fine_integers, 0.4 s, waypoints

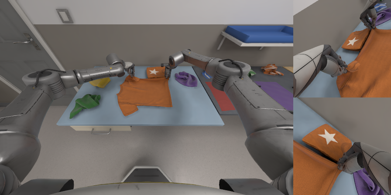R 854 -179 815, -6 -1 -100, 100 0 -6, 0, tips 18 46 134, 26 56 136, 5 54 135, -11 51 131. L 827 120 852, 15 -8 -99, -85 49 -17, 0, tips 17 -42 135, 26 -54 136, 9 -52 136, -11 -52 131. Base. Head 0 48. Camera 136 0 1340, 67 0 -75, 0 -100 0
85388,-17940,81499,-21933,-21990,670,0,1784,4627,13397,2609,5558,13612,534,5368,13495,-1109,5110,13122,82728,11998,85192,-15246,26335,-2201,0,1701,-4183,13517,2619,-5444,13584,865,-5243,13555,-1144,-5153,13118,0,0,0,-12,8371

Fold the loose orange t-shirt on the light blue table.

84388,-17939,81899,-22267,-22125,166,0,2349,8538,11144,1837,2966,12254,571,4191,12789,-1108,5078,13168,81928,12199,86592,-14519,26650,-1811,0,2327,-8605,11054,1762,-2847,12250,526,-4055,12862,-1144,-5201,13121,-25,-3,0,-5,8368
